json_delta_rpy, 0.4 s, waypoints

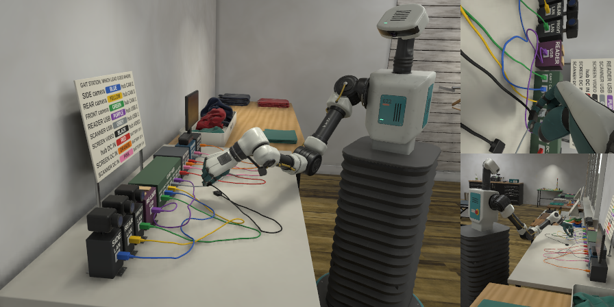R 576 -457 874, -16 -63 -76, 97 -24 0, 6, tips 15 31 124, 17 61 126, 7 44 67, -10 40 59, -21 39 54. Base. Camera 1481 284 1325, -78 -56 -28, -59 81 2

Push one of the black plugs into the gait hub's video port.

{"arm": {"position": {"x": -34.7, "y": -75.3, "z": -1.8}, "rotation": {"roll": -0.5, "pitch": -0.3, "yaw": 25.1}, "grip": 0.00, "thumb": {"thumb_x": 4.0, "thumb_y": 32.1, "thumb_z": -14.0}, "index": {"index_x": 4.2, "index_y": -32.2, "index_z": -16.1}, "middle": {"middle_x": 0.0, "middle_y": 1.0, "middle_z": -3.4}, "ring": {"ring_x": -0.5, "ring_y": 1.4, "ring_z": -2.1}, "little": {"little_x": -0.1, "little_y": 1.4, "little_z": -2.1}}, "base": {"forward": -0.1, "left": 0.1, "turn_left": 0.0}}
